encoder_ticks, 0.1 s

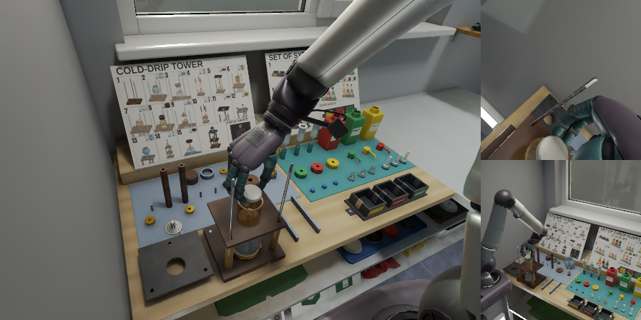R joints 22 26 13 112 34 60 -133, 410 37 1012, 3 1 -100, -19 98 1, 39, tips 15 18 125, 24 72 125, 6 70 126, -10 41 58, -21 39 54. Torso joints 748. Base. Camera 93 226 1383, 69 -36 -63, -41 -91 6
2299,2345,2197,3326,2440,2733,530,39,15,18,125,24,72,125,6,70,126,-10,41,58,-21,39,54,748,0,0,2048

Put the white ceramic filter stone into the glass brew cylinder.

2299,2357,2198,3329,2443,2719,520,24,15,26,124,24,68,125,6,65,124,-10,41,58,-21,39,54,748,0,0,2048
